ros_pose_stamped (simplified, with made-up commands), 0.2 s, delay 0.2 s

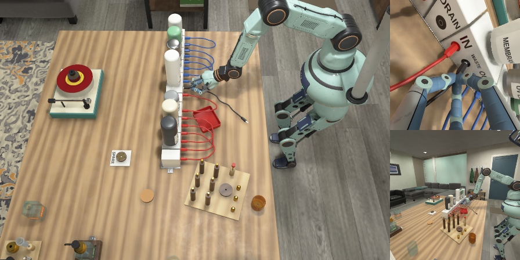R 621 42 49, 76 -6 -65, 27 -88 39, 0, tips 0 -5 144, 4 5 143, -7 8 145. Base. Camera 608 1108 1469, 0 -50 -87, -100 0 0
pose: {position: {x: 0.6206, y: 0.0424, z: 0.0490}, orientation: {x: 0.885, y: 0.207, z: 0.399, w: 0.125}}
gripper: {position: 0.0000}
thumb: {thumb_x: 0.0000, thumb_y: -0.0054, thumb_z: 0.1442}
index: {index_x: 0.0036, index_y: 0.0047, index_z: 0.1430}
middle: {middle_x: -0.0072, middle_y: 0.0080, middle_z: 0.1450}
base: {forward: 0.0000, left: 0.0000, turn_left: 0.000}

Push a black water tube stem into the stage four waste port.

pose: {position: {x: 0.6364, y: 0.0423, z: 0.0495}, orientation: {x: 0.883, y: 0.207, z: 0.402, w: 0.125}}
thumb: {thumb_x: 0.0000, thumb_y: 0.0060, thumb_z: 0.1376}
index: {index_x: -0.0018, index_y: -0.0015, index_z: 0.1387}
middle: {middle_x: 0.0088, middle_y: -0.0050, middle_z: 0.1320}
base: {forward: 0.0002, left: 0.0000, turn_left: 0.000}
